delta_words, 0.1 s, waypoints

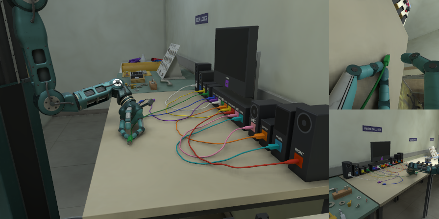R -134 344 791, 5 43 -90, -86 -44 -26, 26, tips 0 -11 151, 40 23 152, -6 3 152. Base. Camera 1210, -1 30 95, 100 3 0

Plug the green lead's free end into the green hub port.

R right 0 tipaway 0 open 2t500500501i500500499m496502501 B500500500
